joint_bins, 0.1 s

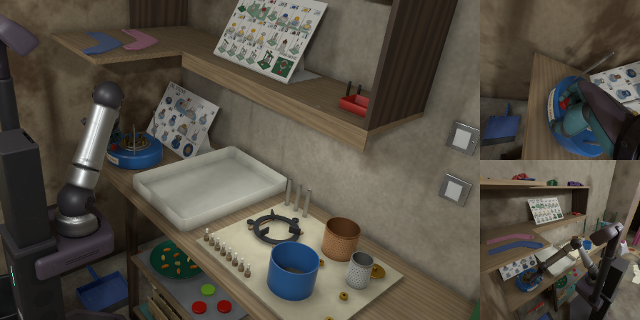R joints -29 34 30 94 -22 20 4, 395 471 94, 0 0 -100, 45 89 0, 28, tips 14 19 124, 15 79 125, 7 43 74, -10 40 66, -21 39 60. Torso joints 565. Base. Camera -363 -1188 1008, 61 64 -46, 75 -65 9

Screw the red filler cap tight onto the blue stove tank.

128 129 128 126 128 129 128 75 128 128 128 127 127 129 128 128 128 128 128 128 128 128 128 128 128 128 128
